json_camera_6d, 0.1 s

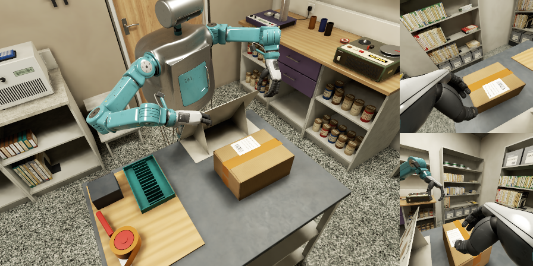R 7 -48 972, 42 13 90, 90 3 -43, 34, tips 15 22 124, 22 71 125, 4 72 125. L 277 -184 1089, -33 71 62, -53 -68 50, 34, tips 15 -23 124, 21 -72 125, 4 -72 125. Base. Camera 972, -7 -72 -69
{"right": {"position": [0.007, -0.048, 0.972], "rotation": [0.083, -0.991, 0.105, 0.903, 0.030, -0.428], "gripper": 0.034, "thumb": [0.015, 0.022, 0.124], "index": [0.022, 0.071, 0.125], "middle": [0.004, 0.072, 0.125]}, "left": {"position": [0.277, -0.184, 1.089], "rotation": [-0.780, 0.162, -0.604, -0.532, -0.680, 0.505], "gripper": 0.034, "thumb": [0.015, -0.023, 0.124], "index": [0.021, -0.072, 0.125], "middle": [0.004, -0.072, 0.125]}, "base": [0.000, 0.000, 0.000]}

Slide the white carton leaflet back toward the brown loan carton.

{"right": {"position": [0.002, -0.048, 0.976], "rotation": [0.268, -0.963, -0.018, 0.885, 0.253, -0.392], "gripper": 0.034, "thumb": [0.016, 0.022, 0.124], "index": [0.022, 0.071, 0.125], "middle": [0.004, 0.072, 0.125]}, "left": {"position": [0.295, -0.210, 1.118], "rotation": [-0.683, 0.127, -0.719, -0.570, -0.708, 0.417], "gripper": 0.034, "thumb": [0.015, -0.023, 0.124], "index": [0.021, -0.072, 0.125], "middle": [0.004, -0.071, 0.125]}, "base": [0.000, 0.000, 0.000]}
